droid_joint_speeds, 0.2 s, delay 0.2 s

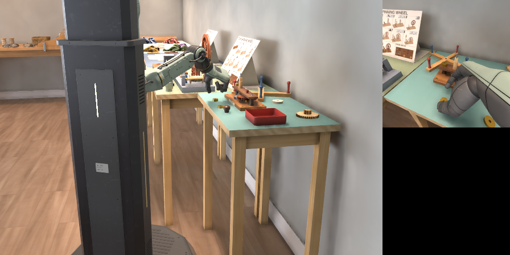R joints 34 -5 116 3 -64 41, 532 -241 857, 47 22 -86, 43 -90 0, 25, tips 19 25 149, 20 87 150, 8 52 90, -14 49 80. Torso joints 650. Base. Camera -1243 -601 1216, 92 25 -29, 26 -97 -1

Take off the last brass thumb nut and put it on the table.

[-0.38, 0.31, -0.05, -0.71, -0.65, 0.03, 0.78, 0.000, 0.000, 0.000, 0.000, 0.000, 0.000, 0.000, 0.000, 0.000, 0.000, 0.000, 0.000, 0.000, 0.000, 0.000, 0.00]
